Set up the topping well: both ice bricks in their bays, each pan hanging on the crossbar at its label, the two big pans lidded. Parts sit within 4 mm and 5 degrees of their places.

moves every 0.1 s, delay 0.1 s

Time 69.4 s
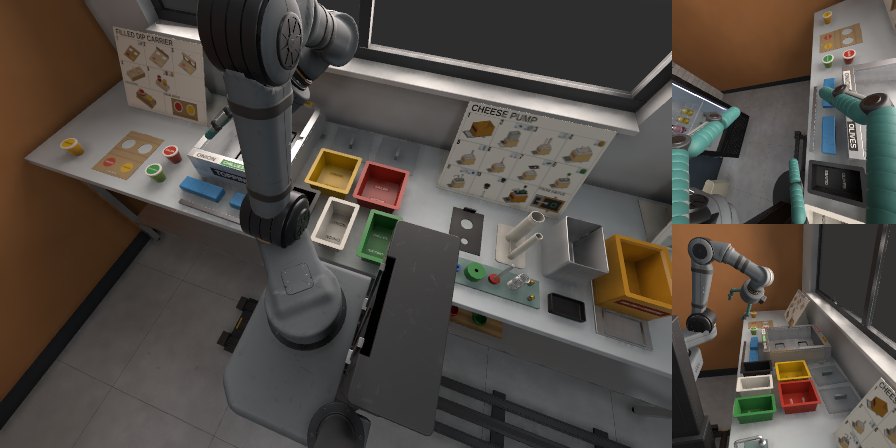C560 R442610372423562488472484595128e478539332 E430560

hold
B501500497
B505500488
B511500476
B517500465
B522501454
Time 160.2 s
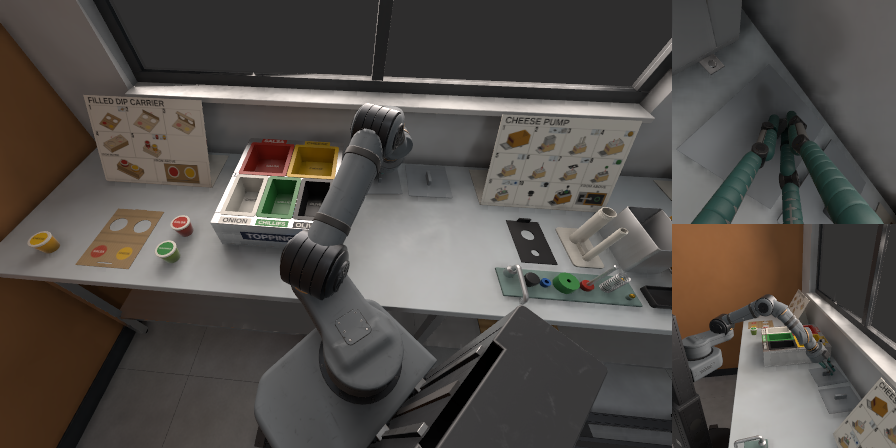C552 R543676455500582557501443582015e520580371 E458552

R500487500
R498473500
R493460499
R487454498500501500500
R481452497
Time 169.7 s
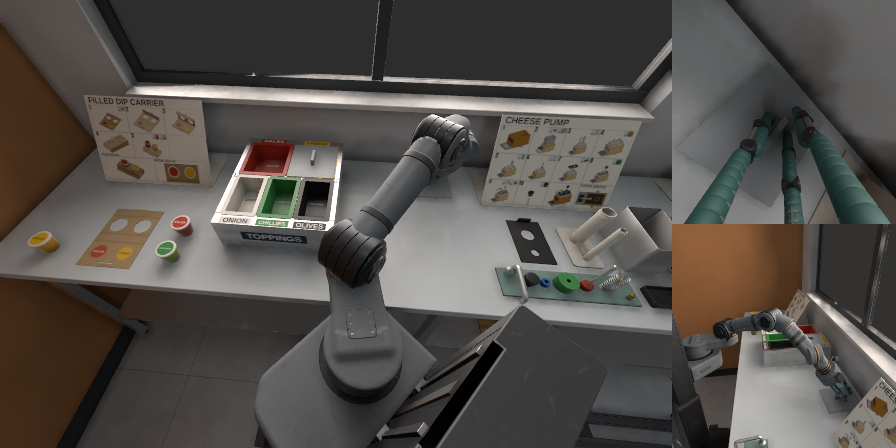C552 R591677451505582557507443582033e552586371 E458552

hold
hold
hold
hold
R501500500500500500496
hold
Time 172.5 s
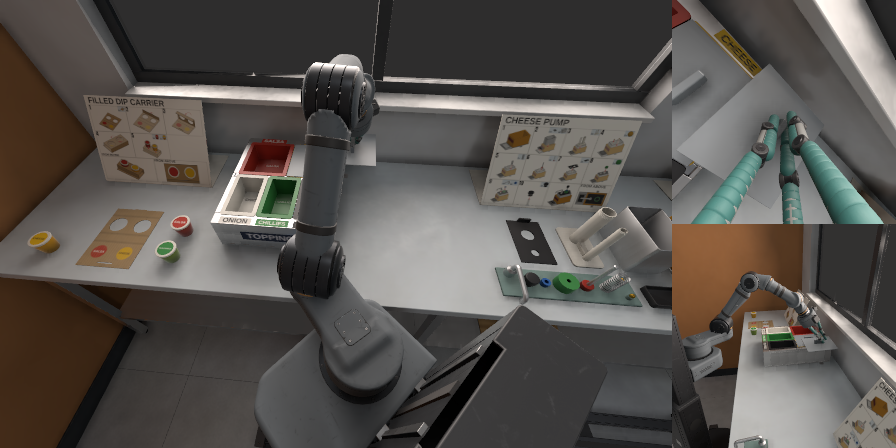C552 R513638452505582557507442581015e499555356 E458552

R446492500
R446496501
R447499501
R446500500
R445500500500500500500
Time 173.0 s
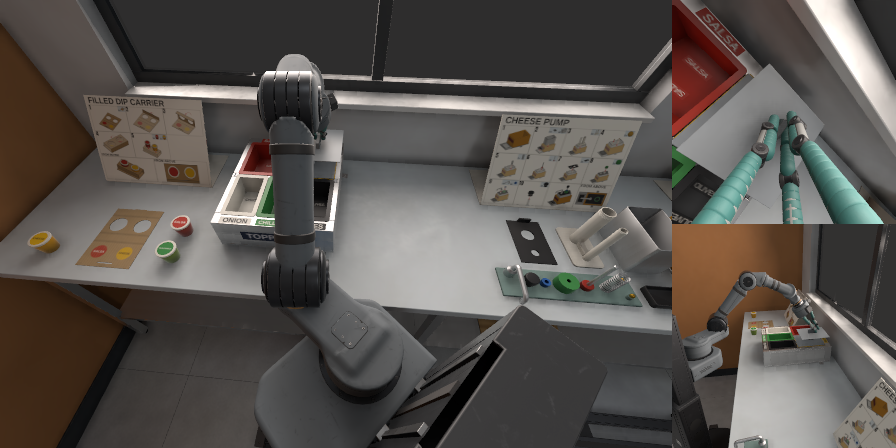C552 R484635452506582557507443582015e482556353 E458552

R446502500
R447505501
R447509501
R450513500
R454516500
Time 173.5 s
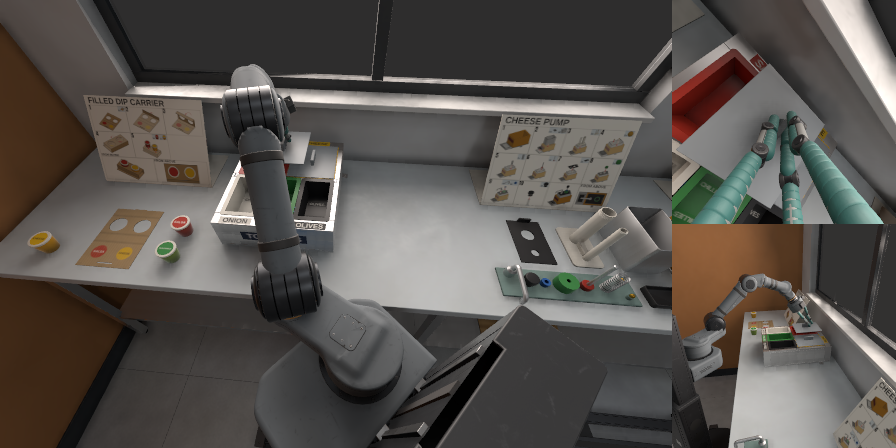C552 R455638452506582557507443582015e466563354 E458552

R463515500
R475511500
R488505500
hold
R500500500500500500500
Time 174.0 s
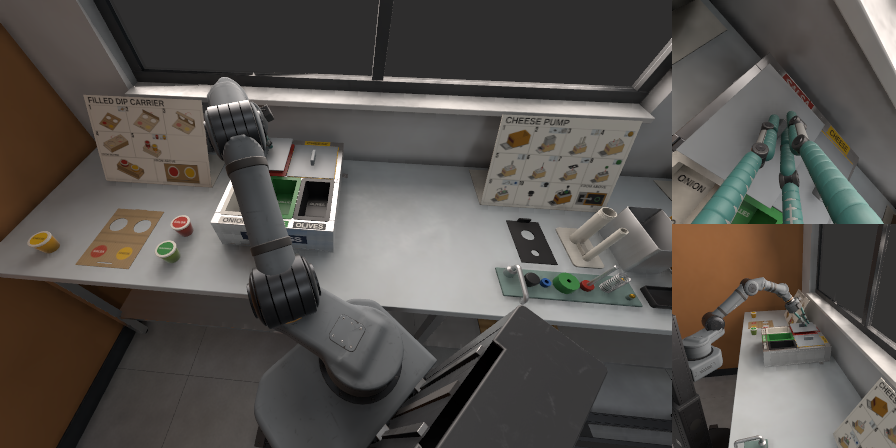C552 R441644452506582557507442581015e457570356 E458552

hold
R500500500
R500500500
R501506500499500501500
R501513501498500501500
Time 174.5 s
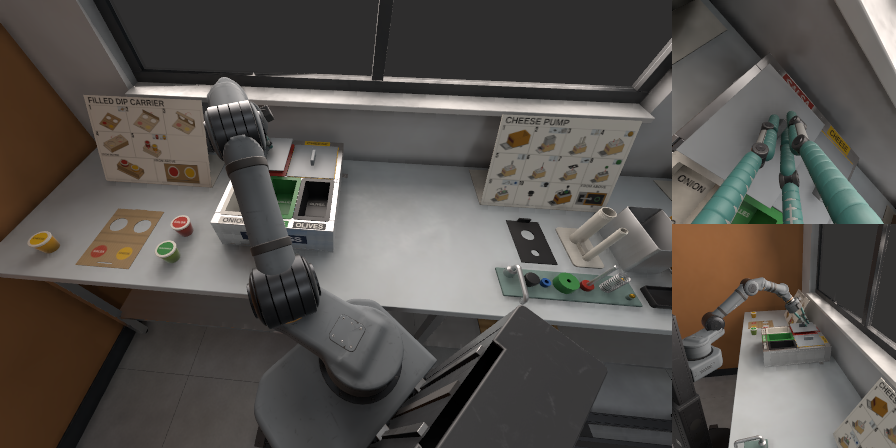C552 R441644452506582557507443582015e456570356 E458552

R501514501
R500510500
R500505499
hold
hold
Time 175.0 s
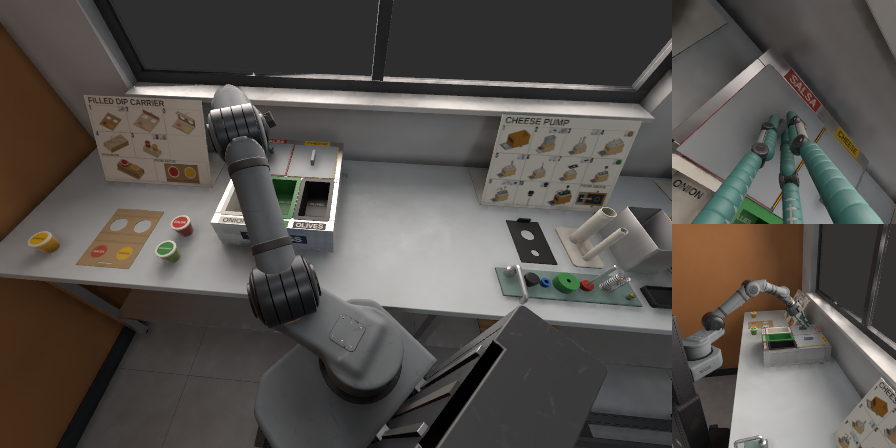C552 R441649453505583556507444582015e457573358 E458552

R500501500500500500522
hold
hold
hold
hold
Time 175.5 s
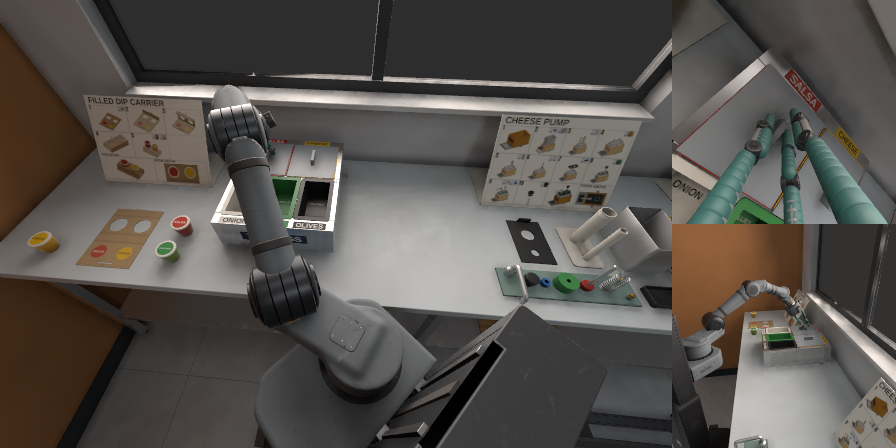C552 R441650453505583556507444582031e456573358 E458552

hold
R500499500
R500488497
R499475493500500500540
R498467483500500500540
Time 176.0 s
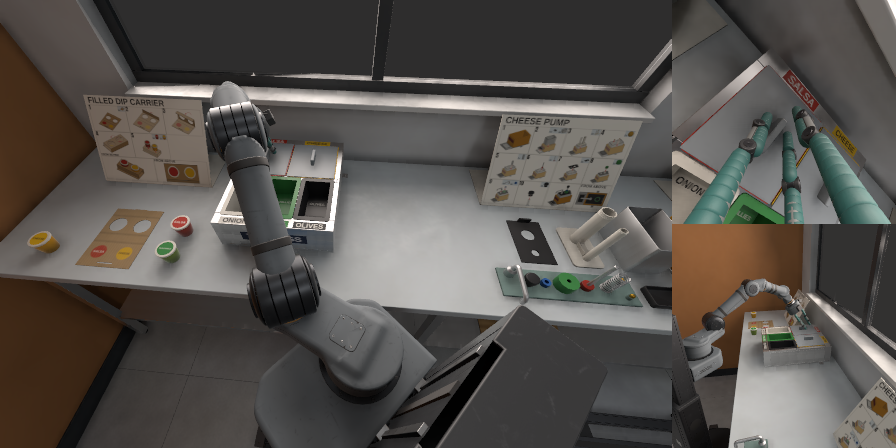C552 R441646452505583556507444582037e457571357 E458552

R497466474500500500540
R497468464499500500540
R496470458499500500540
R496473456499501500540
R496475458499501499540
